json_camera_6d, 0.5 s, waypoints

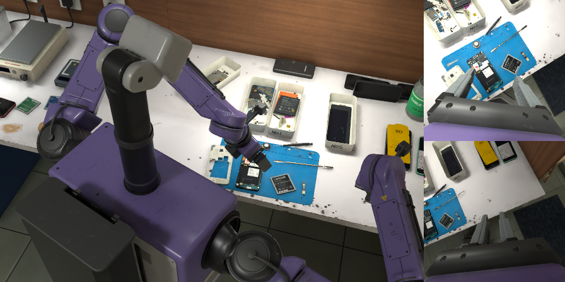R 392 119 1211, 25 25 93, 86 38 -33, 24. L 115 37 1371, 38 38 84, 56 63 -54, 86. Base. Camera 1165, 0 -66 -75
{"right": {"position": [0.392, 0.119, 1.211], "rotation": [0.434, -0.893, 0.120, 0.864, 0.376, -0.334], "gripper": 0.024}, "left": {"position": [0.115, 0.037, 1.371], "rotation": [0.737, -0.676, -0.023, 0.562, 0.630, -0.536], "gripper": 0.086}, "base": [0.000, 0.000, 0.000]}

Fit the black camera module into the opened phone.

{"right": {"position": [0.392, 0.119, 1.212], "rotation": [0.436, -0.892, 0.119, 0.865, 0.379, -0.328], "gripper": 0.024}, "left": {"position": [0.155, 0.059, 1.376], "rotation": [0.950, -0.173, -0.261, -0.039, 0.761, -0.648], "gripper": 0.061}, "base": [0.000, 0.000, 0.000]}
